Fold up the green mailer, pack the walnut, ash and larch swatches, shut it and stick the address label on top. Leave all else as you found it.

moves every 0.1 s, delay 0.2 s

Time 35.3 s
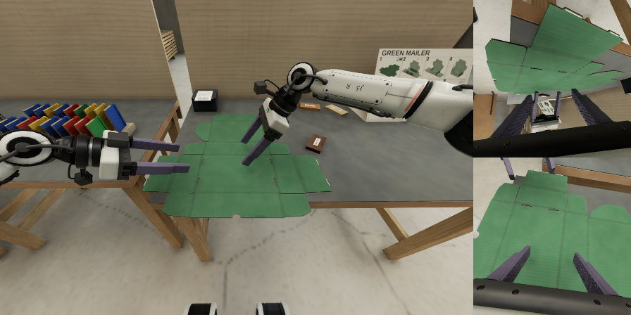C544 R505591349450587499498500600100e591530296 L463580326580546540455501589089e364546240 E500544

L524512464519516498500
L525514463521513500500
L525517464522510502500
L525519466522507504500
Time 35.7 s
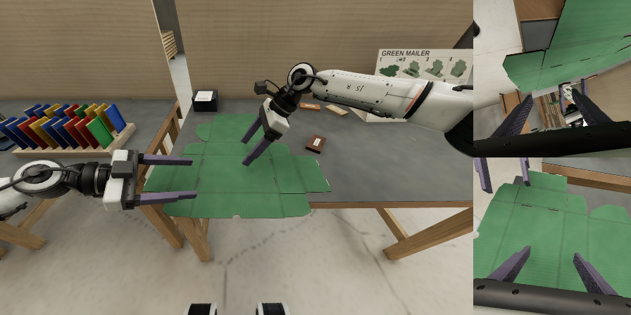C544 R505591349450587499498500600100e591530295 L474585311589533531476475594089e364549235 E500544

L522520472520504506500
L519520478518501507500
L516516484515500506500
L512510492509500503500e502494516
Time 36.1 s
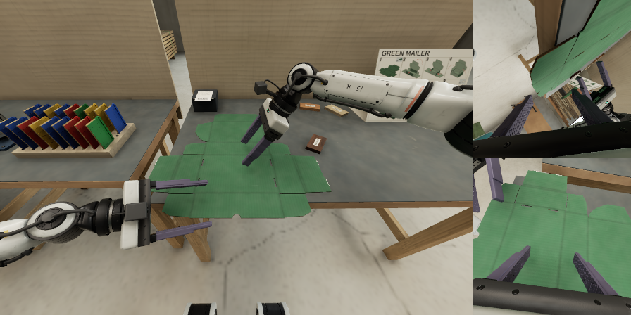C544 R505591349450587499498500600100e591530295 L483593299588531536485447583089e364552234 E500544

L506507499505500502500e502487519
L501509501504499504500e502484519
L501509500504499503500e503491515
L501509501504499503500e503496512
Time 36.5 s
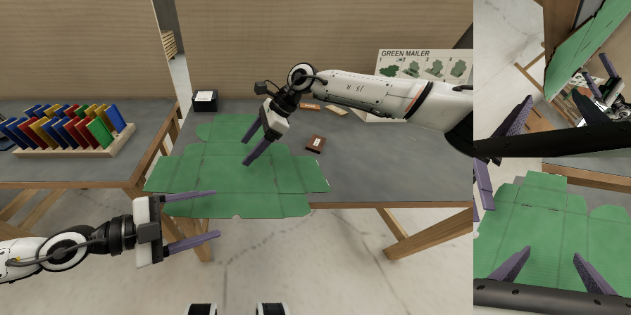C544 R505591349450587499498500600100e591530295 L487597297587530540487437576089e365548242 E500544

L501510501504500503500e503498511
L501507500503500503500
hold
hold
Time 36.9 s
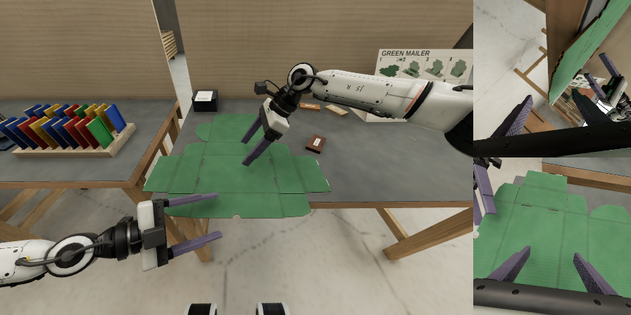C544 R505591349450587499498500600100e591530295 L487600297585531543489432572089e366547246 E500544

hold
R502515502 L500500511
R504529503500501500500 L501500522500500500491
R503528503 L502501526
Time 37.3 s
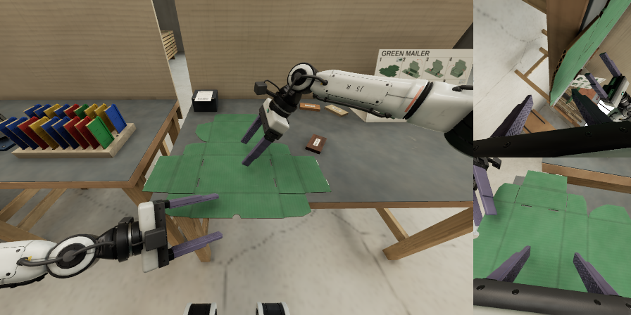C544 R505593349450587499498500600100e591531296 L487600299585532543489432572089e367547248 E500544

R500516501 L502499524499500501481
R499513501 L500494514495500502500
L499489504491501503500
R499513500 L499486500489501504489
